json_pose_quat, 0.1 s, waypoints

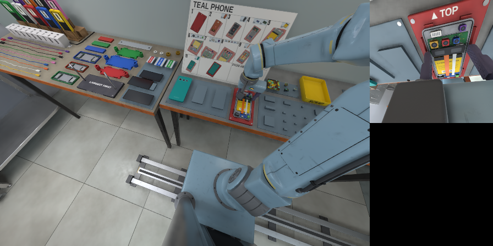R 451 79 853, 1 1 -100, 1 -100 -1, 64. Base. Camera 1 204 1309, 44 14 -89, 31 -95 0
{"arm": {"position": [0.451, 0.079, 0.853], "rotation": [0.003, -1.000, -0.003, -0.003], "gripper": 0.064}, "base": [0.000, 0.000, 0.000]}

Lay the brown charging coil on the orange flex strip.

{"arm": {"position": [0.444, 0.057, 0.873], "rotation": [0.000, -1.000, 0.004, -0.004], "gripper": 0.044}}
